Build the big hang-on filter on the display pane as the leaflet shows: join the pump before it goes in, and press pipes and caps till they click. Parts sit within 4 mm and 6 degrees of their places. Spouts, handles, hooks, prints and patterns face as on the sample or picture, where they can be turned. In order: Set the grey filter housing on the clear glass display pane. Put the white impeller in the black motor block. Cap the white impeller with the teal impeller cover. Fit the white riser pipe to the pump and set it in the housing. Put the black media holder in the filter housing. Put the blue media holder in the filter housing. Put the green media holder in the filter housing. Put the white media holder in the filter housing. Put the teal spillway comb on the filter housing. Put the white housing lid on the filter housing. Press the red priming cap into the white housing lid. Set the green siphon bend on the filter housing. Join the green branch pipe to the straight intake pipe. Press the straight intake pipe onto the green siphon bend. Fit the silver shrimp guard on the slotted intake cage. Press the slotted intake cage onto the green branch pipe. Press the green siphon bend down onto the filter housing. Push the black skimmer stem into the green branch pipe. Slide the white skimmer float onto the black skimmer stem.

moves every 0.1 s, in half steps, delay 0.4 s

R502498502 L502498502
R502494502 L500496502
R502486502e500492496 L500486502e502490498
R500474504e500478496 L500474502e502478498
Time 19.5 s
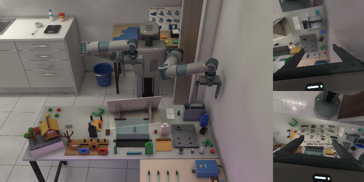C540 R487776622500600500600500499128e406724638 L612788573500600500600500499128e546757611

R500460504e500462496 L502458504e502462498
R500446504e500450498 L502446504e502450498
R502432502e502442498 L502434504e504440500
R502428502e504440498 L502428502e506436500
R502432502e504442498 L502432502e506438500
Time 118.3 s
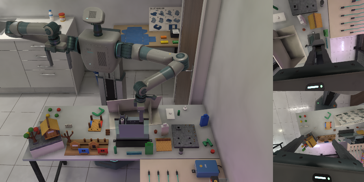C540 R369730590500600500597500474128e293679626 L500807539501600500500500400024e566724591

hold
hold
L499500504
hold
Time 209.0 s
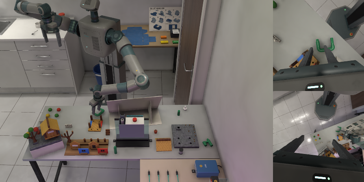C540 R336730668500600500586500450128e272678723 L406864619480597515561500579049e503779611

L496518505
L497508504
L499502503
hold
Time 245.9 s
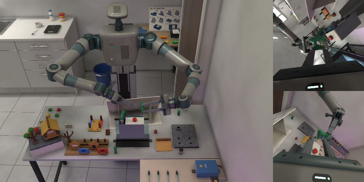C540 R493786550587547487517446418039e356740590 L502781541404526508518584449033e595762617

hold
R498496506
hold
R496496506
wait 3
R512504500
R524510499500502498500
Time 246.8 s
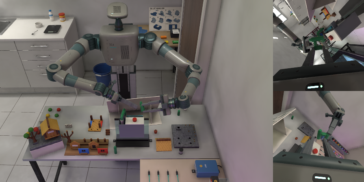C540 R492786550587547487517446418039e355740590 L502781541404526508518584449033e595762617

R542518495
R548524493
R544522495
R532516497
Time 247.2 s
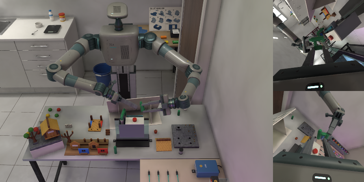C540 R493786550587547487517446418039e355740590 L502781541404526508518584448033e595762617

R518508500
hold
hold
hold
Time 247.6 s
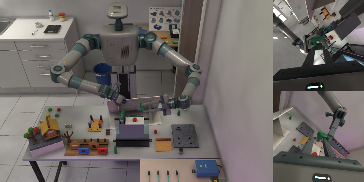C540 R500790549588547487517446417039e362741587 L503781541404526508518584449033e595762617

L496498504
R500498502500500500461
hold
hold
hold
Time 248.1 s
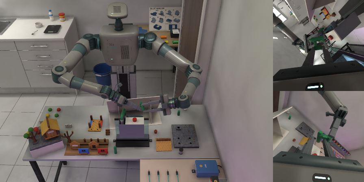C540 R502791548588547487516446417039e364742586 L502781541404526508518584448033e595762617

L496496504500500500513
hold
hold
L498498502
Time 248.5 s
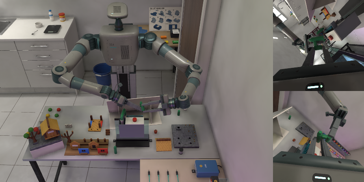C540 R502791548588547487516446417020e365742586 L502781541404526508518584448033e595762617

R498496502 L500498502
R490496492502502500500 L506496500
R481498478504502500500 L514492498
R463498451510504502500 L528486487
R448500427514506502500 L539482473
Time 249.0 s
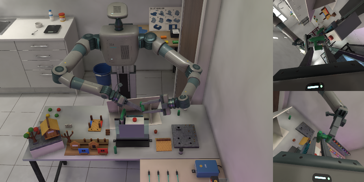C540 R502791548588547487516446417020e365742586 L502781541404526508518584449046e595762617

R432500404518508504500 L545478457
R423502390520508504500 L545476449
R417500382522510505500 L537478451
R417506386522510505500 L527480461
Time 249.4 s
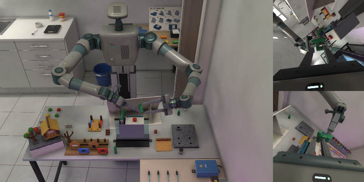C540 R499791543587548487516449416020e364745587 L505780540404526508518584449046e596762617

R418520404522510505500 L515488476
R424540430522510505500
R427570462522510505500
R430594490522510505500e496538508
